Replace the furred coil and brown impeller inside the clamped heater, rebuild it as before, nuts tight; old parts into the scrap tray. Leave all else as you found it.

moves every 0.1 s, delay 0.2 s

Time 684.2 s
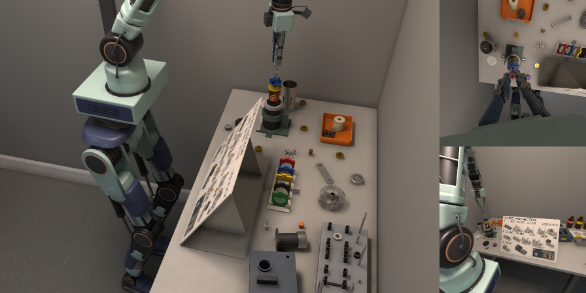C541 R548704592499600500517500402016e473601562

hold
hold
R500502500
R500504499
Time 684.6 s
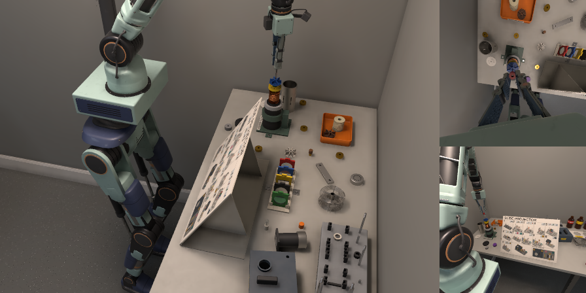C541 R548706592500600500518500402016e473601562

R500505500
R500505500
R500505500
R500506500
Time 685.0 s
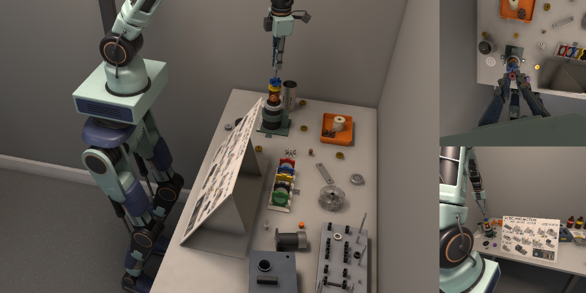C541 R548708592500600500518500402016e474601562

hold
hold
R500500500
hold
